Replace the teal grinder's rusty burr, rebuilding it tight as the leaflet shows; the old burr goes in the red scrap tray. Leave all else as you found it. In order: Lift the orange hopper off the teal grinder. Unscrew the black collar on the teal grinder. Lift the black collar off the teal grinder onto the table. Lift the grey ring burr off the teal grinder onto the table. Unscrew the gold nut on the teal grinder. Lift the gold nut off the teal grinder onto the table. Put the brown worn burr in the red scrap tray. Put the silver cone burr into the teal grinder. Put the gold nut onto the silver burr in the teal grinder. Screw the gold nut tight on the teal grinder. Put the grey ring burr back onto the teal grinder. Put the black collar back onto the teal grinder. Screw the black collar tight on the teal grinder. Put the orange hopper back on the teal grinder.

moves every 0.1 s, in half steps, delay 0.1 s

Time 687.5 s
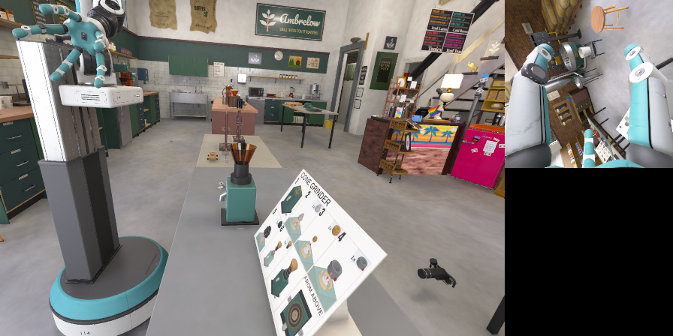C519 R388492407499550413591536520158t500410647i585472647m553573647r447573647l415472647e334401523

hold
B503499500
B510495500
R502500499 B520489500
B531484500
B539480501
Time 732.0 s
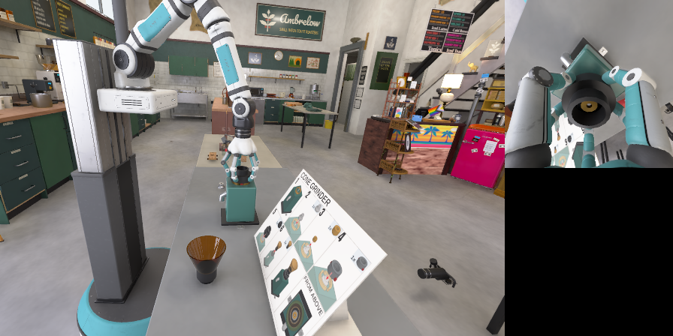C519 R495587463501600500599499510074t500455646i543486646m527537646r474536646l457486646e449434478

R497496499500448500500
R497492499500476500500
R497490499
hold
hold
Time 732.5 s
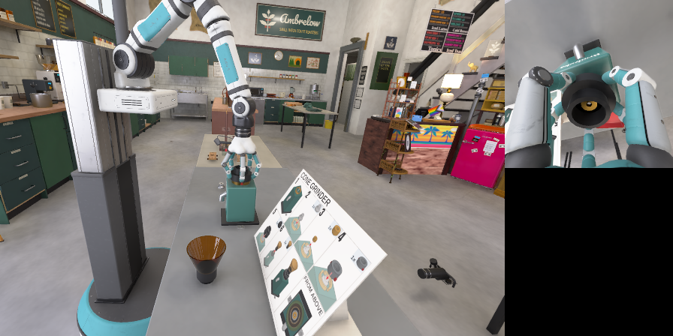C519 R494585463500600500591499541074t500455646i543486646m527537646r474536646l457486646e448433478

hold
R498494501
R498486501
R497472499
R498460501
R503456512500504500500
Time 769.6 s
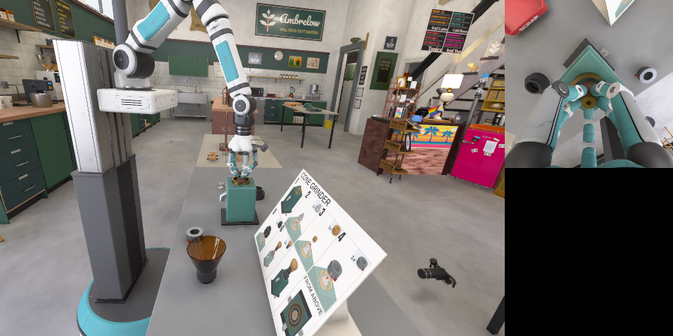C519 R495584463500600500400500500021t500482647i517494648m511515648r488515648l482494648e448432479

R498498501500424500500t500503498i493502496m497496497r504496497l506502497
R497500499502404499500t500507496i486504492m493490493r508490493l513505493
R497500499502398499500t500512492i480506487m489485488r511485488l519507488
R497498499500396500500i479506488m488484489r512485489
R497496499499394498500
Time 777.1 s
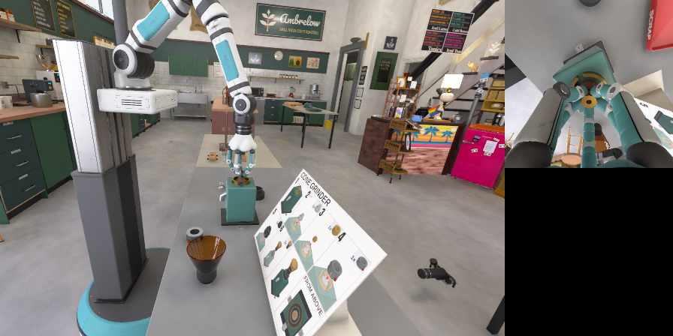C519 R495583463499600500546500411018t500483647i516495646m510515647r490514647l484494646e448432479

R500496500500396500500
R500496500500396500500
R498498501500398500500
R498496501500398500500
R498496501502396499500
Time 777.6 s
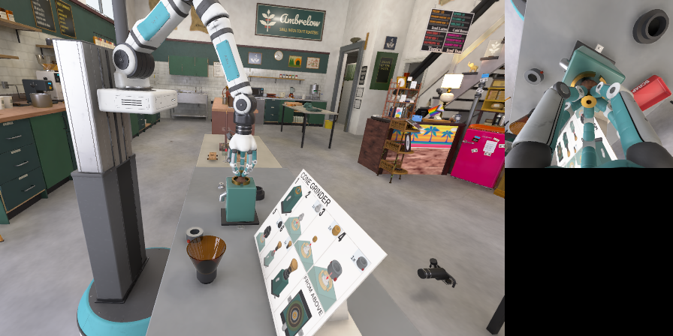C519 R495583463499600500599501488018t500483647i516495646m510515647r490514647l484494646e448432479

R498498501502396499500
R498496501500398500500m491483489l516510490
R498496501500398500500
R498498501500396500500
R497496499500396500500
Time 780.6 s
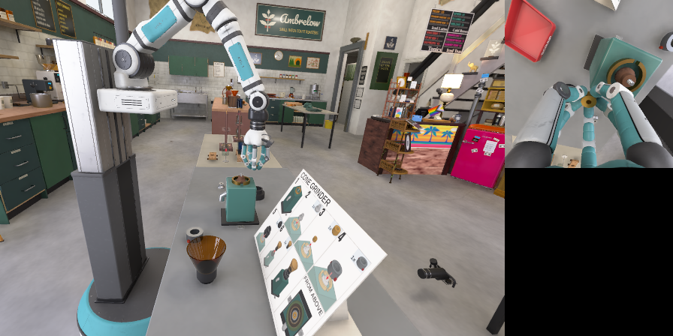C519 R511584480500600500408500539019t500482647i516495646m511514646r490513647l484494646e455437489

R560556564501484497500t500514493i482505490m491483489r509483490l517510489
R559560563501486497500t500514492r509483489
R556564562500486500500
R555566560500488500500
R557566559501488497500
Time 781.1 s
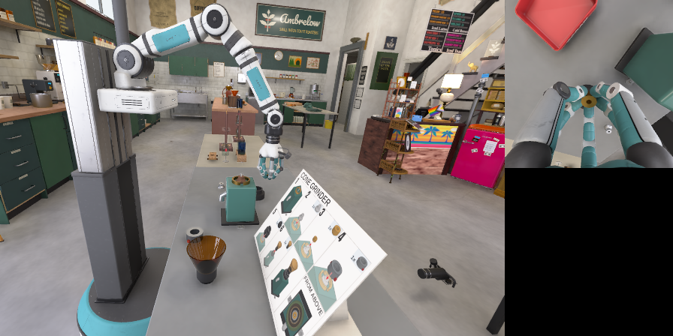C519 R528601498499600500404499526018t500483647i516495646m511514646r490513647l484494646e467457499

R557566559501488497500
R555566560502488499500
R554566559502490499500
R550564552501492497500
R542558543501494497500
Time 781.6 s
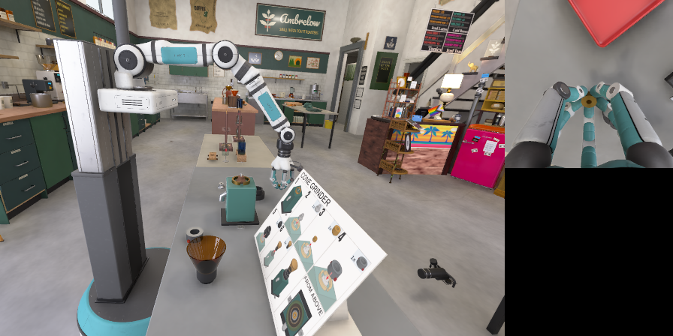C519 R543620514499600500401499516018t500483647i516495646m511514646r490513647l484494646e472484508

R528548527501496497500
R514538515501496497500
R505526504
R502516499
R499508498
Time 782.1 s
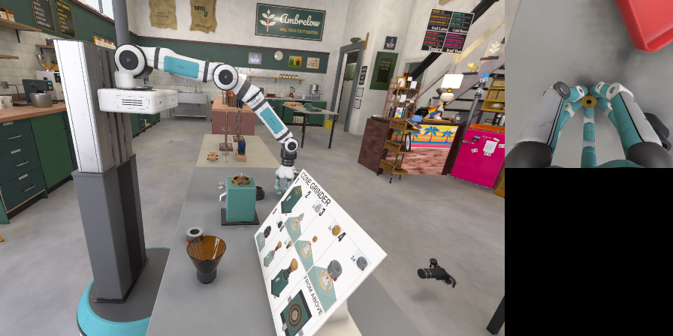C519 R548630519500600500401500514018t500483647i516495646m511514646r490513647l484494646e472500510

Ri482504489
hold
hold
Rt500510495i487503493m493488493r505488494l512507493
R498500497500498500500t500503498i496501498m498496498r502496498l504502498
Rt500499500i501500500m500501500r499500500l499500500
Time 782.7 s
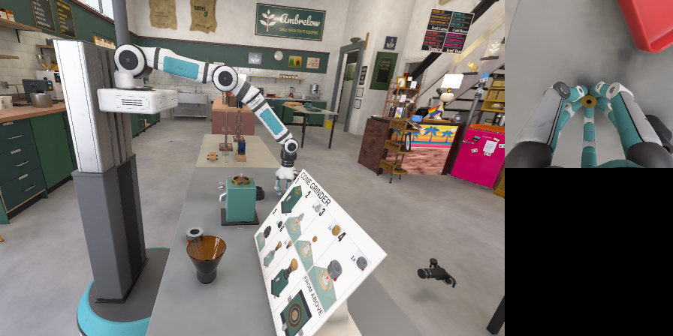C519 R548630519500600500401500513019t500482647i517494647m511514647r491514647l484494646e472500510

R496500498
Rm501501500r499501500
Rt500499500i501500500l499500500
Rt500497500i503499500m502503500r498503500l497500500
Rt500493499i507498499m505506499r494508499l493498499
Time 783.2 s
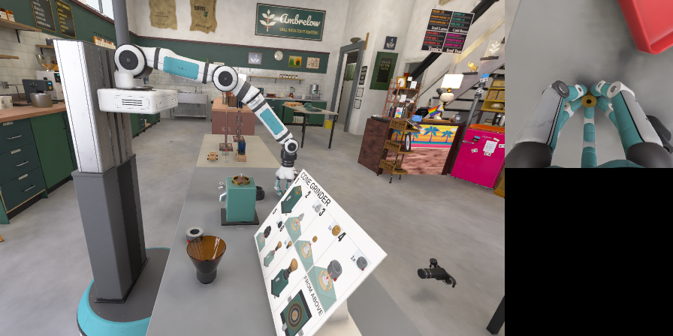C519 R548630519501600500401501513022t500480647i518494647m512516647r490515647l482493647e472500510

Rt500491499i508498499m505508499r493509499l491498499
R496496498i507498500m504506500r494507500l494499500
R498490497t500494500i502499501m501502501r498502501
R498482497t500500501i500500501r500499501l500500501
R498470497t500503499i495502498m497496498r503496498l504501498
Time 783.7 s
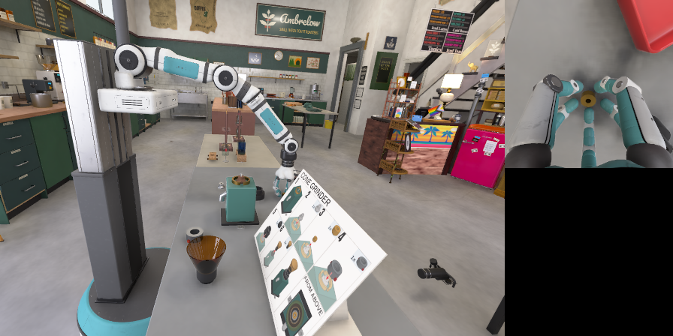C519 R548630519500600500401500513041t500470646i526491647m516523646r483523646l475492646e472498510

R493456492t500499500i499500500m499500500r500499500l500500501
R483444483500502500500t500501500m500499500r500499500l500500501
R471438471500506500500t500502499i497501499m498498499r502498499l503501499
R460436456500508500500t500499501i501500501m501501501r500501501l500500499
R448434445501508502500t500501501m500500501r500501501l499500500
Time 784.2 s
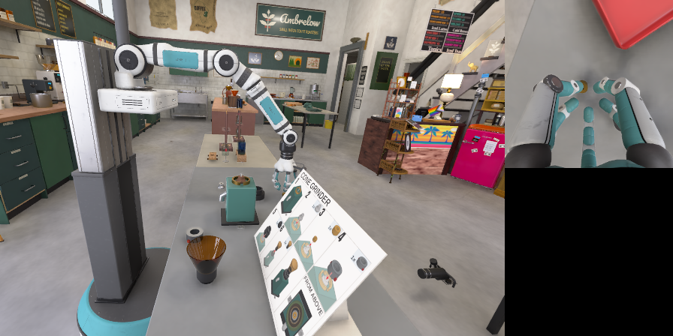C519 R544616514501600500401501516035t500473646i523492646m515520646r485520646l477492646e472477507

R442434439501510502500t500502500i497501499m498497499r502497499l503501499
R440434438500512500500t500501500i501500500m500500501r499500500l499500501
R439434437498512501500t500501500m501501500r500501500
R440434436499512503500r499502501
R441434437501514502500m501501500
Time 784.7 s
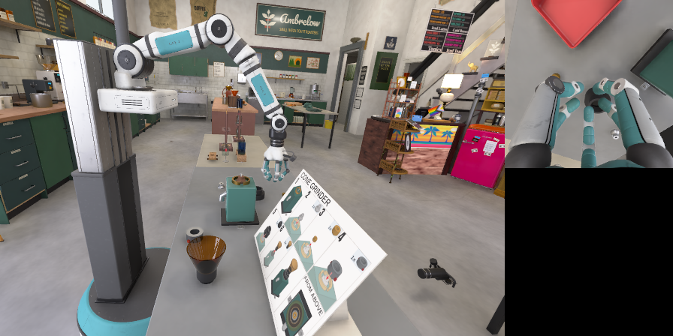C519 R528599498501600500403501526035t500474646i524492646m515521647r485521646l476492646e465452498

R439436437501514502500
R438440435498514501500
R437444433498516501500
R434448430499518503500
R434456430501518502500
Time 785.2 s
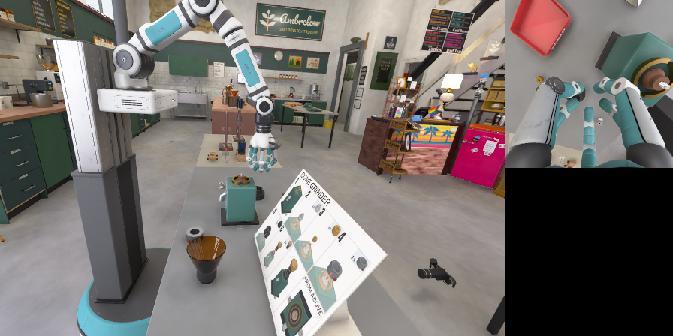C519 R511582480501600500408501539036t500474647i524492646m515521647r485521647l476492647e452434488

R436470431500518500500
R440484438498518501500
R452500452498514501500
R469516467500510500500
R484528484
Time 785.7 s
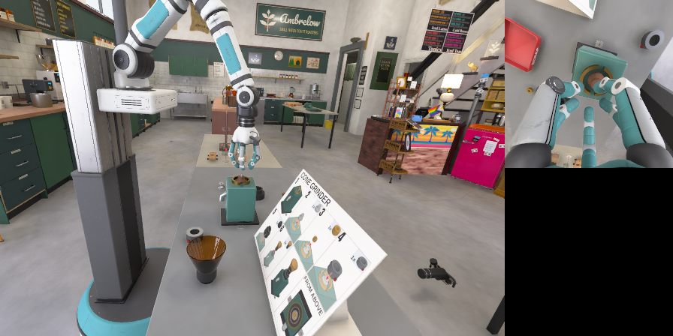C519 R496578464501600500415501553036t500474647i524492646m515521647r485521647l476492647e445429480

R492534495
R497534499498500501500
R497528499t500502500i498501500m499498500r501498500l502501500
R497518499t500505500i496501500m497496500r503496500l505501500
R499510498i495501500r503496500
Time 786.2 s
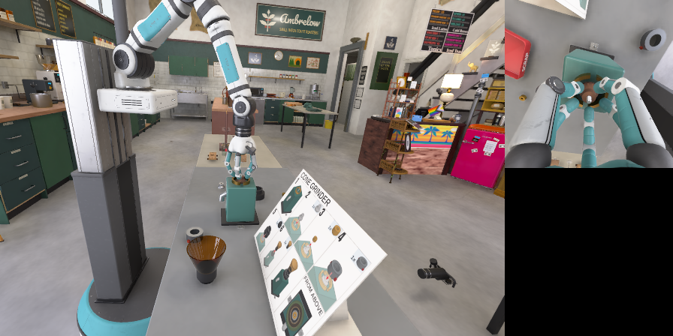C519 R495587463500600500416500554035t500475647i524492647m515520647r485521647l476493647e449434478

Rt500505500i495501500m497496500r503495500l505502500
Rt500505500i495502500m497496500r503495500l505502500
Rt500505500i495502500m497496500r503495500l505502500
Rt500505500i495502500m497496500r502497500l506502500
Rt500501500i495502500m499499499r500500499l501500499
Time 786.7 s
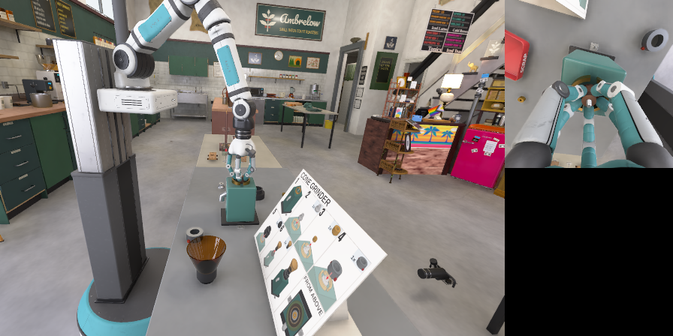C519 R495588463500600500416500554021t500482647i517495647m511516647r489515648l483495647e450434478

Rt500502499i497501499m498497498r503496498l504501498
Rt500507496i491503494m493491494r508490494l511503494
Rt500510494i487504491m491487492r510486491l515505491
R498496501r509487492
R497490499t500509495i488504493m491489493l514505492
R497480499t500510495i486504492m490488492r509486491l514506492
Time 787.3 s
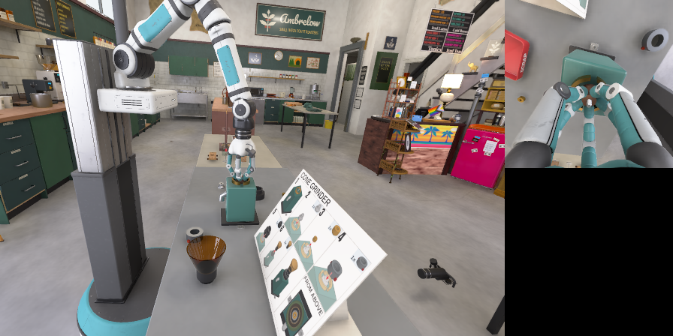C519 R495587463500600500416500554019t500483646i515495646m511514647r490514647l484495647e450434478

R497466499t500511494i485505491m489486491r510485490l516506491
R500454500t500513493i483505489m488485489r511483488l518507489
R505442501501500497500
R516444504499500494500m489484489
R539462507497500488500i483505490l518508489
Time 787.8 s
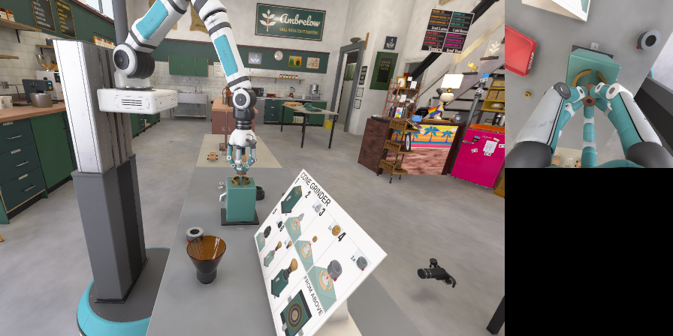C519 R497576463503600499416503554018t500484646i515495646m510514647r490514647l485494647e443427481

R558488512496498481500
R578516514493498474500
R588532515492498472500
R592540517494498471500
R590546518496500474500
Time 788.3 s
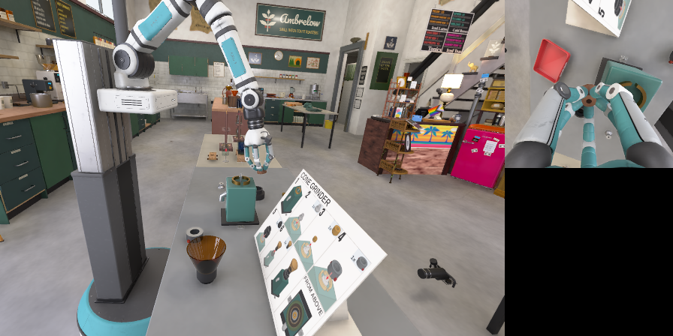C519 R519580467525597494418524552018t500484646i515495646m511514647r490514647l485494647e451433484

R586552516
R585558514501500497500
R585564514503500505500
R580566513504500511500i483504490m488485489r512484489l517509489
R574564511505500516500
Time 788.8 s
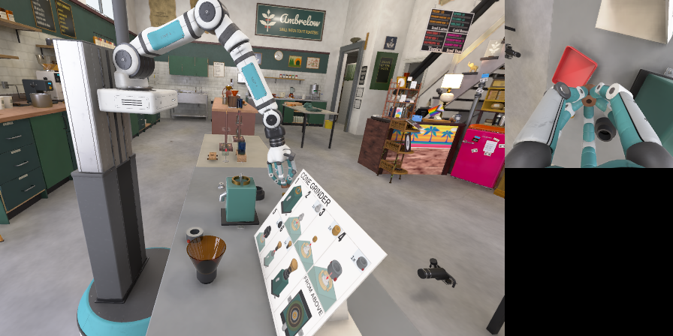C519 R543597471525597495418524553018t500484646i515495646m511514647r490514647l485495647e465456486

R570560512505502516500
R562552510503502512500
R555546509503500510500
R544536507502500508500
R531524505501502506500
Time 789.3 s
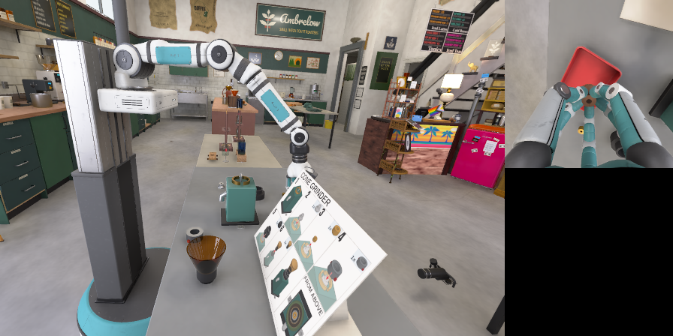C519 R559612474512599498416511554018t500484646i515495646m511514647r490515647l484495647e472486487

R518510503
Ri484505490r510483489l518508489
hold
hold
hold
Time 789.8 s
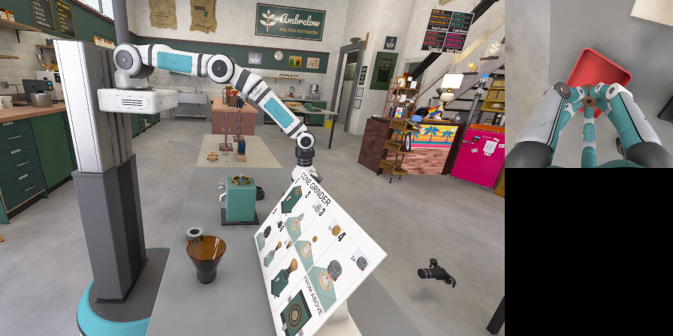C519 R561613474511599498417510555018t500484646i515495646m510514647r490514647l484495647e472492487

hold
R498502501
R499506503500498500500
R499514505
R499522505
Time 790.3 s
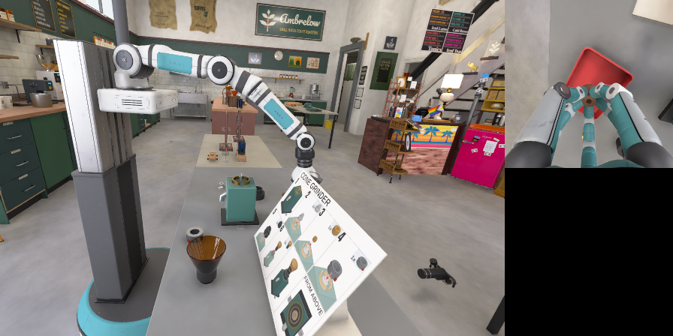C519 R561616475511599498416510554018t500484646i515495646m510514647r490514647l484495647e472495488

R498530504
R499534503
R498532501
R497528499
R497518499
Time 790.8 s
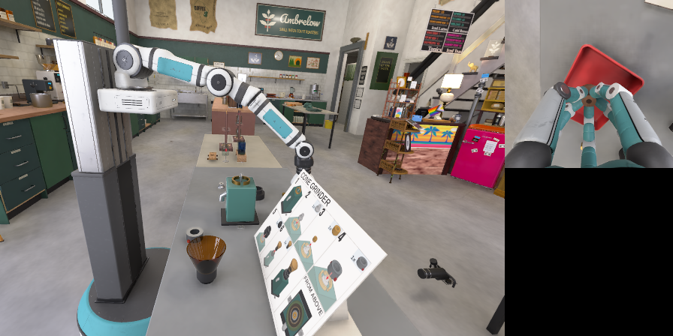C519 R562625475510599498416510554018t500484646i515495646m510514647r490514647l484495647e470506488

R497510499
hold
hold
R497498499
hold
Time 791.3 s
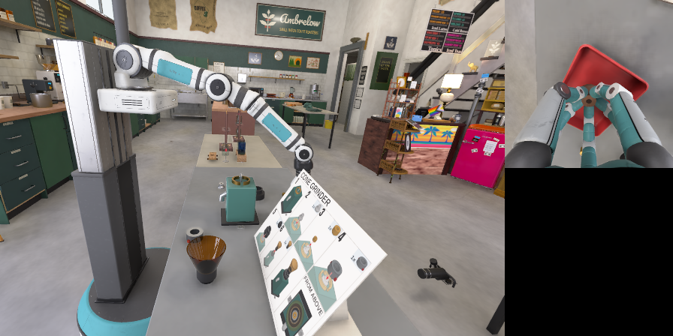C519 R562626475511599498416510554018t500484646i515495646m510514647r490514647l484495647e470508488

Rt500509495i488504493m491488492r508487492l514507492
R497498499500498500500t500503499i496501498m497496498r503495498l505502498
R497498499500496500500t500499500i501500500m500501500r500501500l499500500
hold
Rt500500499m500501499r500501499
Rt500500499i500500499m501501499r500501499l499500499
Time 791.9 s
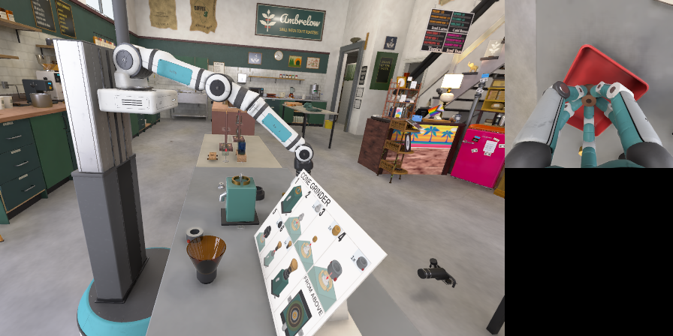C519 R562626475511599499415510552022t500482647i517495646m511516647r489516647l483494647e470508488

Rt500497500i503499500m502502500r498502500l497500500
Rt500493500i507497500m504505500r496505500l492498499
Rt500492500i508497500m504505500r495506500
Rr497504500
hold
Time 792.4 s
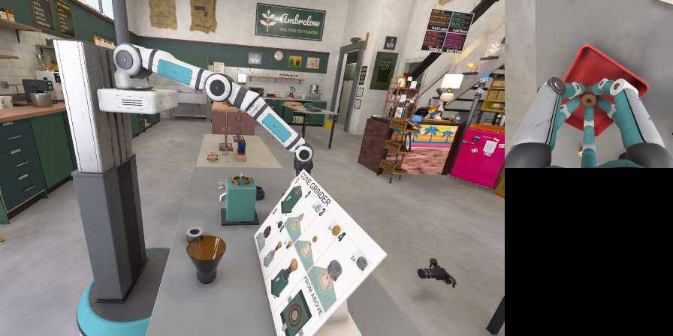C519 R562626475511599498415510552036t500474646i524492646m515521646r485521647l476492646e470508488

R497494499
R497490499
R496480500
R496468500
R490462506501500497500
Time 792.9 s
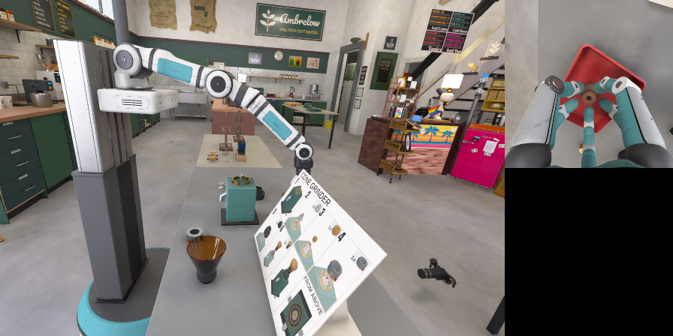C519 R561623475511599498415510552037t500473646i525492646m516522646r484522647l475492646e471502488

R478464513499498494500
R465466519499496491500i501500500r501499499
R451474527500494488500t500503499i496502498m497496498r504495497l505501498
R444482531498492485500t500501500i499500500m499499500r500500499l501500500
R436486536497492483500t500504499i495502498m496495498r503495498l505502498
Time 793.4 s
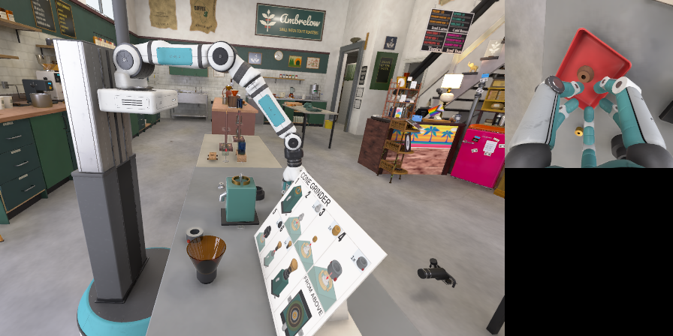C519 R552615482521598498415519548032t500475646i523493645m514520645r487519645l477492645e471477491

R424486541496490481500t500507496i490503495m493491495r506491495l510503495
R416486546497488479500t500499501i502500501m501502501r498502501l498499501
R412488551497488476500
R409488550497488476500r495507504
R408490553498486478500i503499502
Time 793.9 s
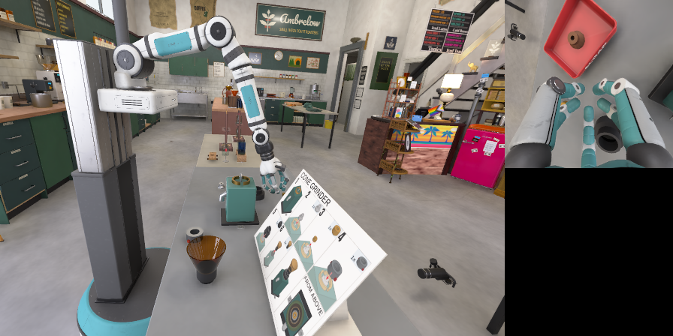C519 R531612494541591498416539538034t500475647i524493646m514520646r485520646l476492646e467459497

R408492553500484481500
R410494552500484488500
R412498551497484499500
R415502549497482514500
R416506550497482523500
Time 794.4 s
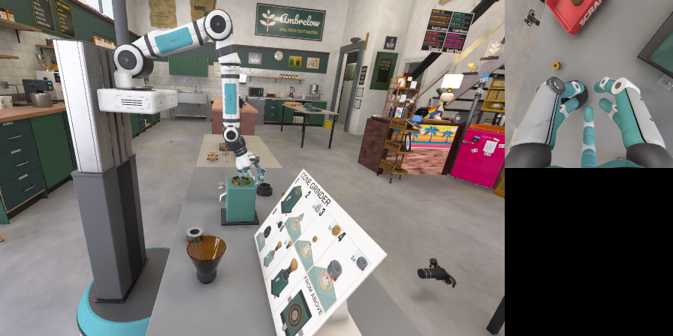C519 R507611509546589503413544524036t500474647i525492647m515521646r485521647l475492646e465454506

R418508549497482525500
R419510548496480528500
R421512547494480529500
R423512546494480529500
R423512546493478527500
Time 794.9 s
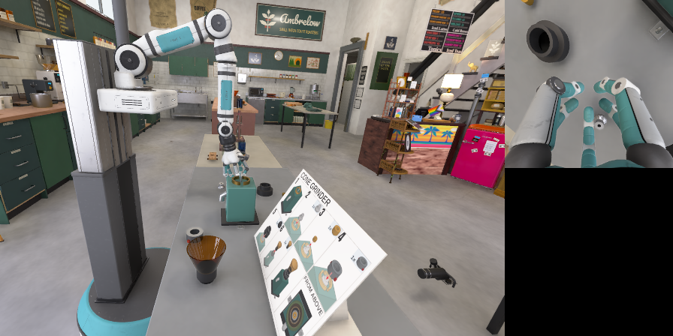C519 R484614523521598504402520506036t500474647i525492647m515521646r485521647l475492646e462451518

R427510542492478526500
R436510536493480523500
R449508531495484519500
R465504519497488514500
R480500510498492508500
